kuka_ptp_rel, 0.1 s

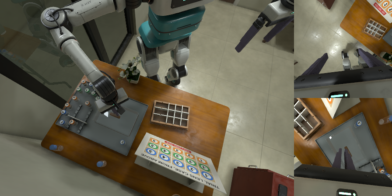R joints 78 85 -90 104 -94 75 11, 400 -464 114, 7 2 -100, 15 -99 -1, 12. L joints 106 32 -74 97 -72 112 -109, 420 133 380, 0 0 -100, 0 -100 0, 128. Torso joints 364. Base. Camera 652 -419 852, -34 15 -93, 38 93 1

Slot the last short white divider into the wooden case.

R: PTP_REL {A1 -0.52, A2 1.64, A3 0.33, A4 -2.49, A5 1.27, A6 -0.04, A7 -7.80}
L: PTP_REL {A1 0.02, A2 -0.01, A3 0.01, A4 0.03, A5 0.02, A6 0.00, A7 0.05}
